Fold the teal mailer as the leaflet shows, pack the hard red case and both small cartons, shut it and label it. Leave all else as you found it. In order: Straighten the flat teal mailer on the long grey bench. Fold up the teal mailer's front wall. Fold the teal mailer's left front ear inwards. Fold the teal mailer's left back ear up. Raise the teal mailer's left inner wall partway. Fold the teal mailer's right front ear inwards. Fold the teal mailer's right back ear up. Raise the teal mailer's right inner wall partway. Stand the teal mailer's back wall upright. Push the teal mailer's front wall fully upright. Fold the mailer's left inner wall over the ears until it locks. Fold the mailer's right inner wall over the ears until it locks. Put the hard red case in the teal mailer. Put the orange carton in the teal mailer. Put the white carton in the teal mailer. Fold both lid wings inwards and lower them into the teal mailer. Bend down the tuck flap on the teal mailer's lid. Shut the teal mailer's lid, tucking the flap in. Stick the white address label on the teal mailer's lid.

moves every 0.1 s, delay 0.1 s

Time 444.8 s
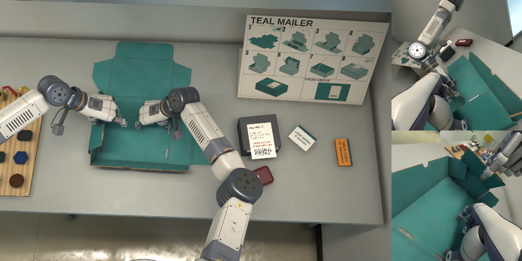C570 R462842374500600502400500499045t515506623i515590624m506543574r490540566l478539560e525781308 L431812366506600499400506507045t513493623i515411624m506456574r490460566l479461560e347758315

R502500498 L473474505t500501500e483487492
R502484499t501504497i500492492e510491501 L488482508499500501500t502502500
R501466500t501505489i501488483e513484503 L511498517499500503500
R502455497500503501500t501504484i501492484e519482501 L527515522500500505500
R506457489500510501500t500504486i500499492 L533531523500500505500
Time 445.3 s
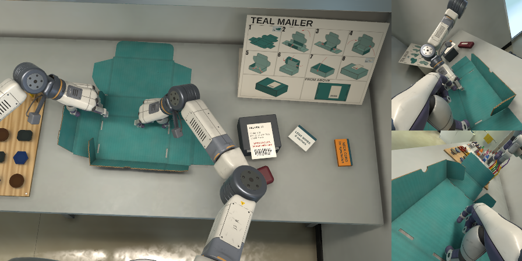C570 R463834374500600501400500499032t516514617i516578613m506543574r490540566l478539560e530777308 L423802371505600498400505507047t515495623i515411624m506456574r490460566l479461560e347753316

R512469483501518501500t500500493i500499498 L526541520501500504500
R514485477501524502500t499500500i500498499 L516549513
R515499472501527503500t500500499i500498499 L507553505501500501500
R515507470501529503500t500501499 L501555500e514525498
R515508470502529503500 L500551500e513523497
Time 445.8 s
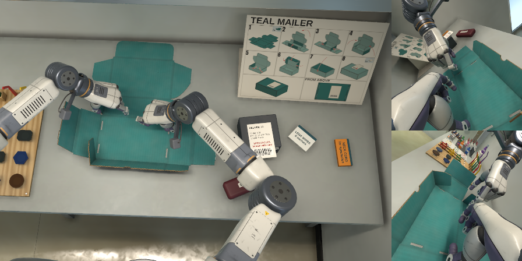C570 R468823365498600502404498529028t516516608i516576607m506543574r490540566l478539560e547776299 L432821378500600499400500507047t515496623i515411624m506456574r490460566l479461560e359761320

R515510471502529503500 L500542500e512519498
R515510471502529503500 L500532500
R515509472501529503500 L500522500
R515509471501529503500 L499518500
R515510472501529503500 L500519500
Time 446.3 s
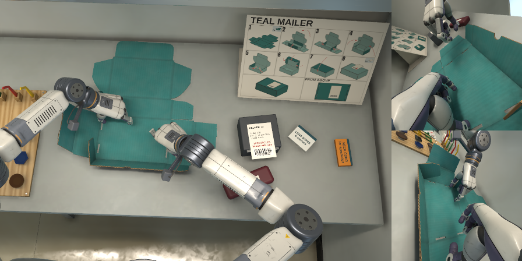C570 R476828350496600508433492574027t516517606i516576607m506543574r490540566l478539560e562780278 L432841378500600499400500507047t515496623i515411624m506456574r490460566l479461560e365771318

R514509474502527502500 L500520500t499500500
R512508481502522502500 L499521499
R508506490501516501500 L498521500
R504505498
Lt498498500i500498500
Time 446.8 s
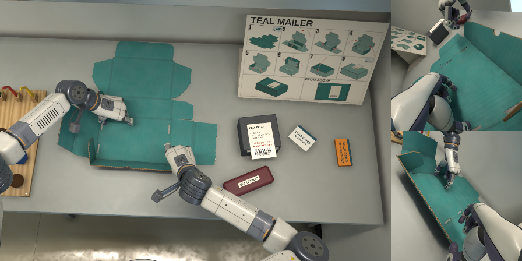C570 R481831339496599512464487592027t516517606i516576607m506543574r490540566l478539560e564786268 L433842378500600500400500507048t516497623i515412624m506456574r490460566l479461560e367771318

R500502504499500500500 Lt497497500
hold
R500503505 Li499498501
R500514506 Lt496497500i499497501
R500528507499500500500 Lt496496499
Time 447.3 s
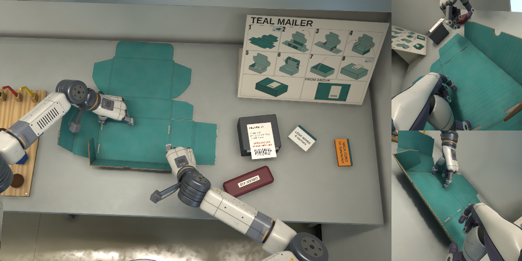C570 R482832338496599512466487593027t516517606i516576607m506543574r490540566l478539560e564787267 L433842378500600500400500507048t516497623i515412624m506456574r490460566l479461560e367771319

R501538506
R501538506e495509497 Lt496496499
R503523511499494500500e500497504
R507505519499487500500
R506491526499481500500 Lt496497500
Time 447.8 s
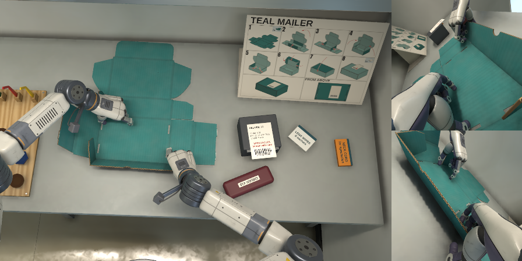C570 R483844342495599511459488590027t516517606i516576607m506543574r490540566l478539560e563788268 L432842378501600500400501506048t515496623i515410624m506456574r490460566l479461560e367772318

R501486528499477500500 Li499498500
R492485528499474500500
R484485528500473501500
R476487524500472501500
R470489520501472502500t500501500
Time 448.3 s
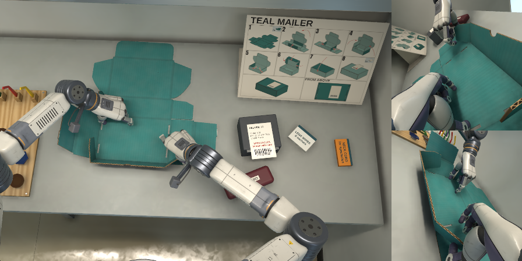C570 R479837352492599508428488569028t516517607i516576607m506543574r490540566l478539560e563778279 L432842378500600500400500506048t515496623i515411624m506456574r490460566l479461560e367771318

R467493513501473504500 Lt496497500
R465496506502474506500
R467500499503475507500
R469503494503476509500
R474507491502479509500
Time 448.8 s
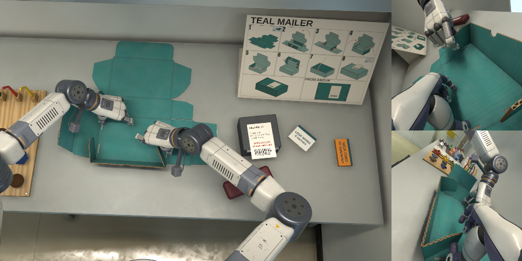C570 R462833354481598507407479530027t516517607i516576607m506543574r490540566l478539560e554777291 L433842378500600500400500506048t515496623i515411624m506456574r490460566l479461560e367771318

R478509489501482509500t500500499
R484509489500487507500 Lt496496500
R489509491500492506500
R493508493500496504500 Li499497500
R496508496t501500500
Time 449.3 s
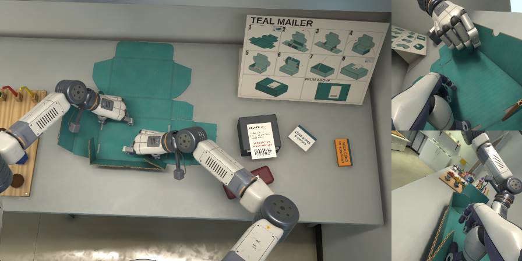C570 R453836347467594503406467507027t516518606i516576607m506543574r490540566l478539560e548785291 L433842378500600500400500506048t515496623i515411624m506456574r490460566l479461560e367771318

R498506499499499500500
R499503503
R503495509499500495500
R508485515499500490500
R513477517499500488500t500499500
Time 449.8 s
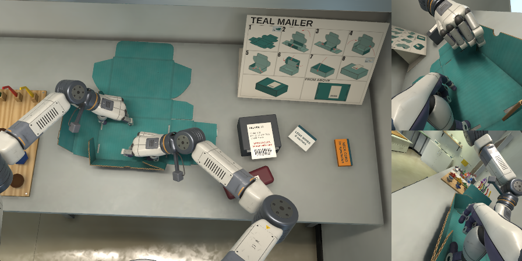C570 R454834348472596502404472506027t516518606i516576607m506543574r490540566l478539560e548783293 L433842378500600500400500506048t515496623i515411624m506456574r490460566l479461560e367771318

R515475515498500489500e506471515 Lt497496501
R516474513499501490500
R516474513499500491500 Li500496501
R520484521501500495500
R527498532503500499500
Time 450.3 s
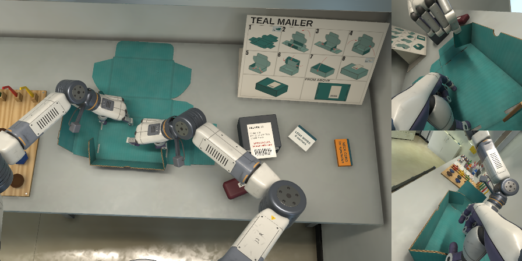C570 R461821352487599502401487506027t516517606i516576607m506543574r490540566l478539560e550772298 L433842378500600500400500507048t515497624i515412624m506456574r490460566l479461560e367771319

R533507541505500501500
R536509545507500502500 Lt496495500i499495499
R535509546507500503500 Li499494499
R535510545507499503500e492502505
R535511545507499502500 Lt497494500
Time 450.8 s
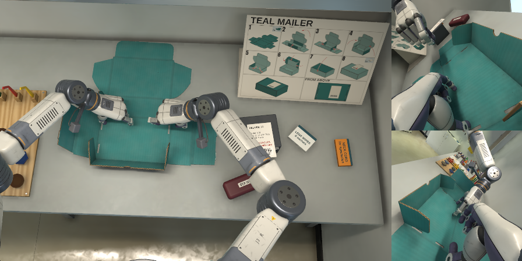C570 R477823371484598512401484505027t516517606i516576607m506543574r490540566l478539560e549773298 L433842378500600500400500506048t515497624i515412624m506456574r490460566l479461560e367771318

R535514544507500502500
R529526537505500502500
R522539529504500501500
R512542518
R505537510
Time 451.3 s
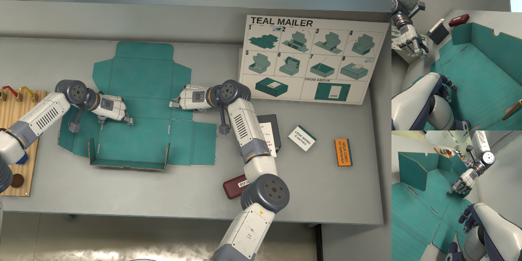C570 R491833387481596521402480502027t516517606i516576607m506543574r490540566l478539560e540776303 L432842378500600500400500506048t516496623i515411624m506456574r490460566l479461560e367771318

R501524505
hold
R500504504
hold
Lt497495501
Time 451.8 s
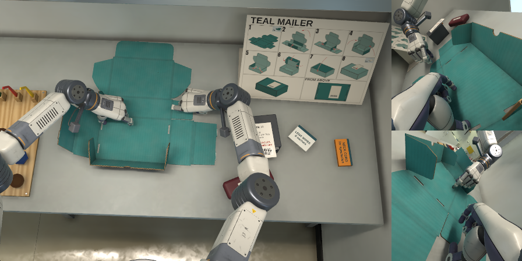C570 R491840388481596522402480502027t516517606i516576607m506543574r490540566l478539560e535779305 L432842378500600500400500506047t516496623i515411624m506456574r490460566l479461560e367771318

hold
R501504504
R500510504
R498518505500500501500
R496520505 Li499494499
R495516504 Lt497494500
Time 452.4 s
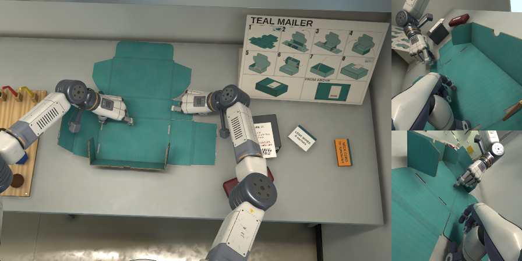C570 R490845388481596522402480502027t516517606i516576607m506543574r490540566l478539560e532780305 L433842378500600500400500506048t516496624i515411624m506456574r490460566l479461560e367771319

R495510504499500500500
R493508504
R492507504 Li499494500
R492507504
R494507503 L499521500t498493501i499494501
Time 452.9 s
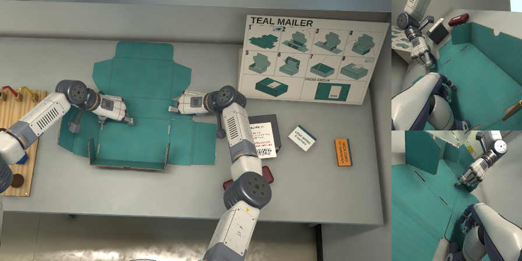C570 R488845389481596522402480502028t516517607i516576607m506543574r490540566l478539560e530781306 L432842378500600500400500506048t515496623i515411623m506456574r490460566l479461560e367771319

Rt500501500
R495505503
R495501503
R494496503t500503499e506496500 Lt497492500
R494491503
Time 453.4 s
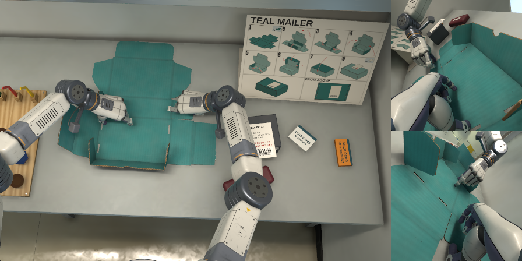C570 R488845389481596522402480503029t516515608i516576607m506543574r490540566l478539560e530781306 L433842378500600500400500507047t515496624i515411625m506456574r490460566l479461560e367771318

R492488504t500504498 Lt497492500i499493499
R489488504
R487489504t500505497
R486490504 Lt498491500
R487495503
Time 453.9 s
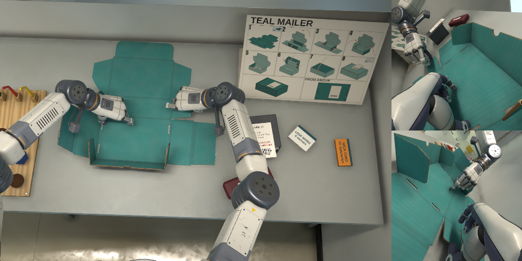C570 R486837389481596522402480503028t516517607i516576607m506543574r490540566l478539560e535778305 L433842378500600500400500507048t515496623i515411624m506456574r490460566l479461560e367771318

R489501503t500504498 Lt498490500
hold
hold
R497511503
R503515503
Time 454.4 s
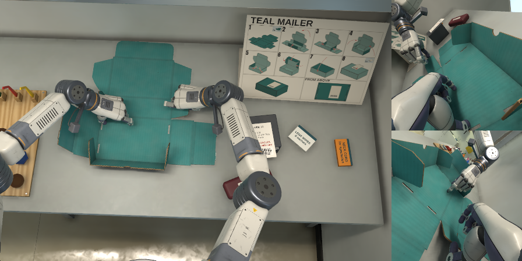C570 R486836389481596522402480503026t516519606i516576607m506543574r490540566l478539560e535777305 L432842378500600500400500506047t515495623i515410624m506456574r490460566l479461560e367771318

R507518502
R509517502 Lt498490501i500495500
R506520502t501500500
R502524503
R493519504t500497501 Lt498491500i499496500
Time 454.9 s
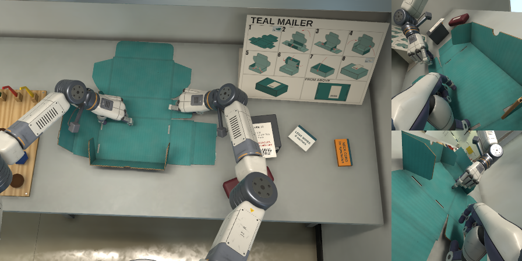C570 R489842388481596522402480502024t516520605i516576607m506543574r490540566l478539560e534779305 L432842378500600500400500506047t515494624i515409624m506456574r490460566l479461560e367771318

R486509505
R486495505500500499500t500497501 Li499496500
R488486505499500498500t500498501 Li499497500
R487478505499501498500t500499500e512487502 Lt498490500
R482476505499501498500e508487504
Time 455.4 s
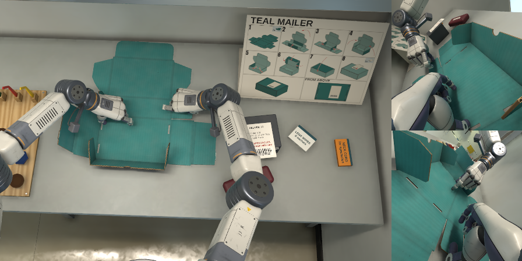C570 R483841389482596522402481502028t516517607i516576607m506543574r490540566l478539560e531780306 L432842378500600500400500507047t516495623i515410624m506456574r490460566l479461560e367771318

R475479505500500500500e502491505
R470485506500499503500e493497505
R466494506500498508500e485504505 Li499498500
R467502506500498512500e480510504
R471511506500497515500
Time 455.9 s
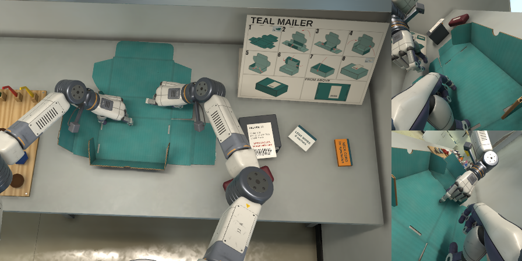C570 R468832390475594522403474501028t516517607i516576607m506543574r490540566l478539560e529778308 L432842378500600500400500507047t516495623i515410624m506456574r490460566l479461560e367771318

R475517505500497515500
R480522504500497512500
R485523504
R491521505500500502500 Li499499500
R495518505
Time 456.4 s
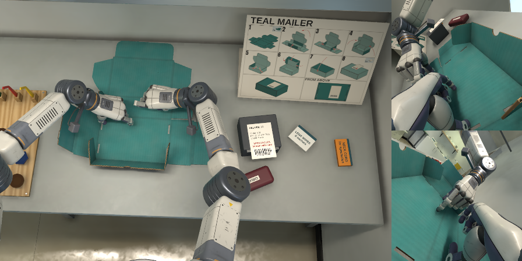C570 R458839390459589521409459497028t516517607i516576607m506543574r490540566l478539560e515783310 L432842378500600500400500507047t515495623i515410624m506456574r490460566l479461560e367771318

R498513504
hold
R501499504498500497500
R502494505495501494500 Li500500501
R502490505494501492500
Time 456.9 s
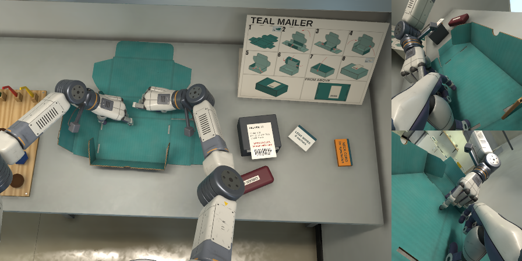C570 R457840390461590521408461498028t516517607i516576607m506543574r490540566l478539560e513783310 L432842378500600500400500507047t515495623i515410624m506456574r490460566l479461560e367771319

R503489505494502491500
R506485505494502491500 Lt498489500
R509481504493501491500 Li499500500
R511478504493501492500
R512478503494501492500
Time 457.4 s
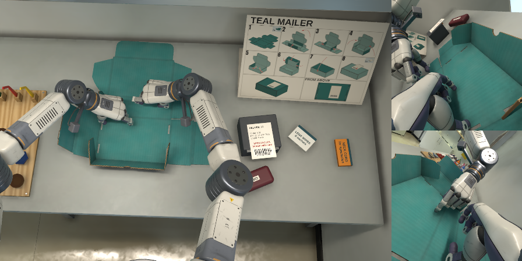C570 R461830390477597511403476504028t516517607i516576607m506543574r490540566l478539560e519775313 L432842378500600500400500506047t516495623i515410624m506456574r490460566l479461560e367771318

R520482496496501495500e527485499 Li499501500
R530486488497500498500
R541495480497500501500
R545502476
R547506475497500501500
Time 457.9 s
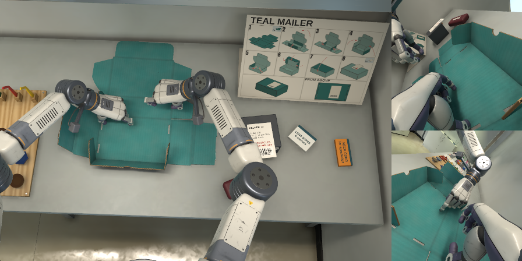C570 R474824383481598507402481506028t516517606i516576607m506543574r490540566l478539560e533771310 L432842378500600500400500507047t516495623i515410624m506456574r490460566l479461560e367771319

R547507475497499501500
R547506476497499501500e537498472
R547506475497500501500 Li500502501
R546507476497500501500
R544512477497500501500
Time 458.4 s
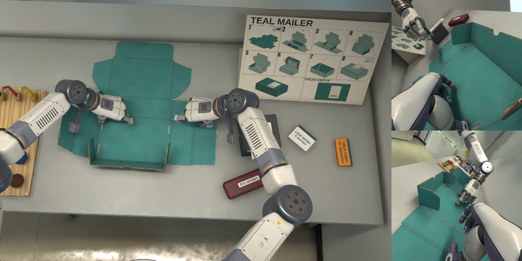C570 R497825369480598504402480506028t516517606i516576607m506543574r490540566l478539560e553772295 L432842378500600500400500507047t516495623i515410624m506456574r490460566l479461560e367771319

R537525482
R527538487498500500500
R514541495
R506535501e493510502
R500521504
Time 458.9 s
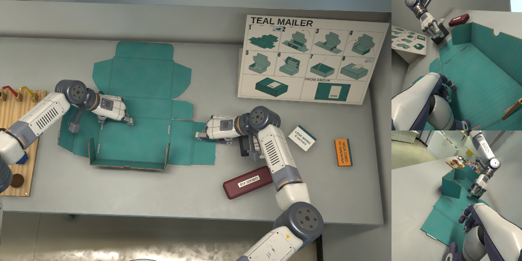C570 R510839360479598502402479507028t516517606i516576607m506543574r490540566l478539560e559777286 L432842378500600500400500506047t516495623i515410624m506456574r490460566l479461560e367771318

Li499502501
hold
hold
R501503504499500500500
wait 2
R498493507500500500500 Li500502500
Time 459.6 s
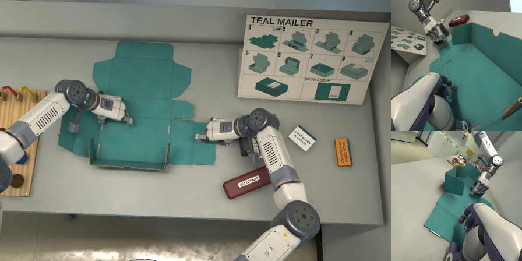C570 R510841360479598502402479507028t516517606i516576607m506543574r490540566l478539560e558777287 L432842378501600500400501507047t516495623i515411624m506456574r490460566l479461560e367771318

R495484513501500500500
R486484526504500500500
R478493537507500500500
R472499545508500499500
R472503546509500499500
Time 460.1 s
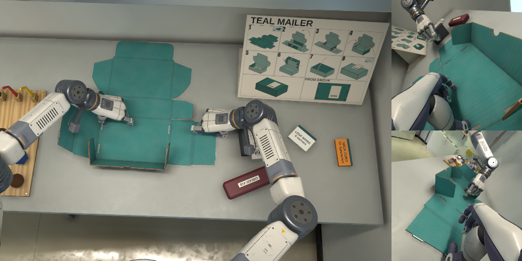C570 R505835368479598507402479505028t516517606i516576607m506543574r490540566l478539560e555776291 L432842378500600500400500506047t515496623i515410624m506456574r490460566l479461560e367771318

R472506545509500499500 Li499503501
R474511541508500499500e464501526
R481517531506500500500e469502520
R489522518 Li500503500
R497519508501500500500
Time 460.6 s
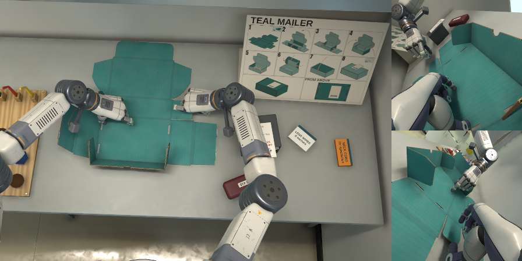C570 R492838388480596521402479502028t516517606i516576607m506543574r490540566l478539560e536778305 L432842378500600500400500507047t515495623i515411624m506456574r490460566l479461560e367771318

hold
R501504504
hold
hold
hold
R499511504
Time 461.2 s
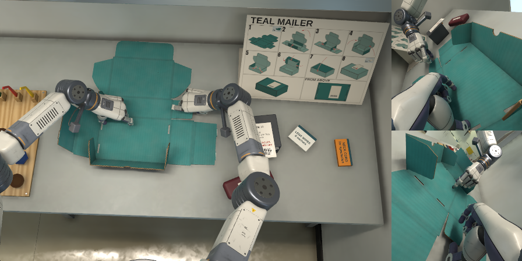C570 R491841388480596522402480502028t516517606i516576607m506543574r490540566l478539560e535778305 L432842378500600500400500506047t516496623i515411624m506456574r490460566l479461560e367771319

R497518504
R496520504
R496514505 Li499503501
R496509504
R494507503
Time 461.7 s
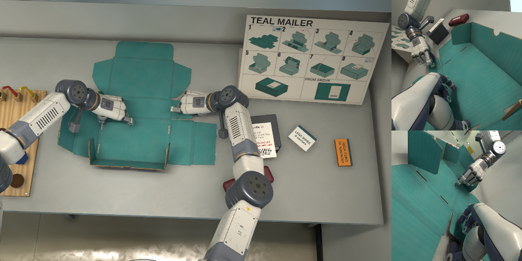C570 R490845388481596522402480502027t516517606i516576607m506543574r490540566l478539560e531780306 L432842378500600500400500507047t515496623i515411624m506456574r490460566l479461560e367771318

R492507504 Li500503501
R492506504
R494504504
R496501503
R496496503
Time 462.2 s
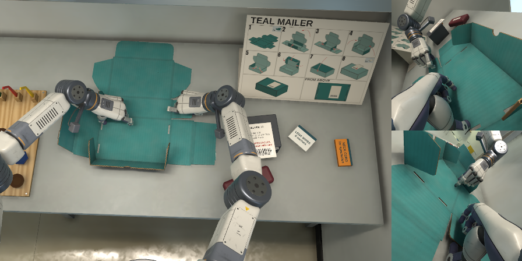C570 R487845389481596522402480502027t516517606i516576607m506543574r490540566l478539560e530780306 L432842378500600500400500507047t515496623i515411624m506456574r490460566l479461560e367771318

R497490504
R496487504
R495487504
R493489504
R492490505
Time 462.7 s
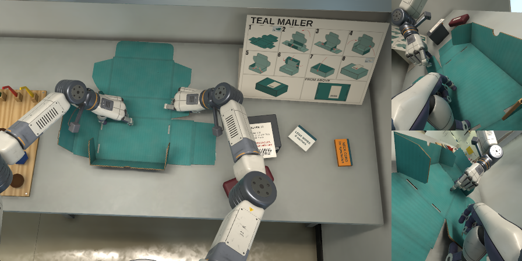C570 R485839389481596522402480502028t516517607i516576607m506543574r490540566l478539560e533779306 L432842378500600500400500507047t515496623i515411624m506456574r490460566l479461560e367771318

R492491505
R493493504t500501500
R495497504
hold
Rt499500500
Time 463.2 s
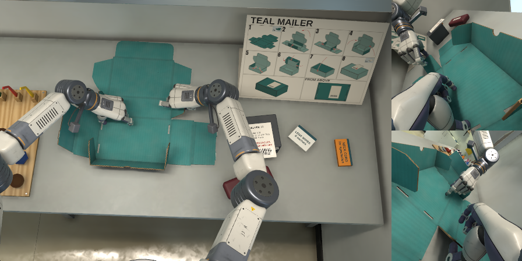C570 R481834389480596522402480502027t516518607i516576607m506543574r490540566l478539560e534777306 L432842378500600500400500507047t516496623i515411624m506456574r490460566l479461560e367771318

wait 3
Rt500500499 Li500503500
R501505505
R501506507
R500506507
hold
hold
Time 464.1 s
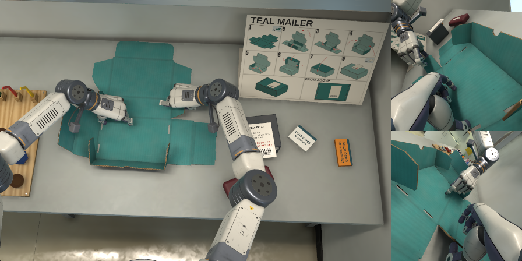C570 R482835390480596522402479502027t516517606i516576607m506543574r490540566l478539560e533777307 L432842378500600500400500506047t516496623i515411624m506456574r490460566l479461560e367771319

hold
R494502503499501498500e503495501
R488499502499501496500 Li500503501
R479495502500500498500
R474493504500499503500
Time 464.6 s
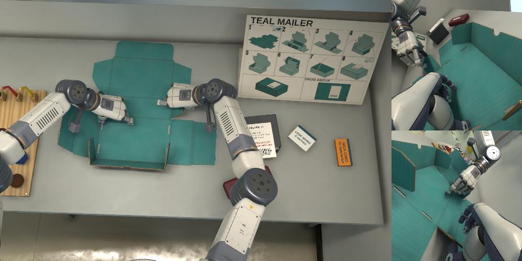C570 R480834389483596522402482503027t516517606i516576607m506543574r490540566l478539560e533776307 L432842378500600500400500506047t516496623i515411624m506456574r490460566l479461560e367771319

R469496505500498508500
R467503506500498511500
R470512505500497514500
R474517505500497515500
R480521504500498512500
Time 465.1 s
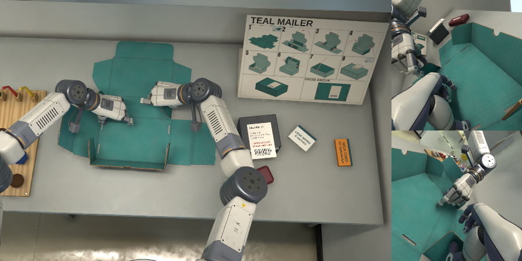C570 R463833390467592522406467499027t516518606i516576607m506543574r490540566l478539560e523781309 L432842378500600500400500506047t516496623i515411624m506456574r490460566l479461560e367771318

R485523504500499506500
R491522504500499502500
R495518505
R498512504
hold
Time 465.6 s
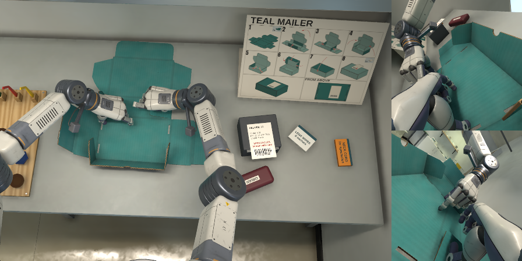C570 R457841390459589521409459497027t516518606i516576607m506543574r490540566l478539560e513783310 L432842378500600500400500506047t516496623i515411624m506456574r490460566l479461560e367771318

R501500504497501497500
R502495505495502494500
R502490505494502492500t501499500
R503489505494502492500 Li499503501
R505485505494501492500e511483506
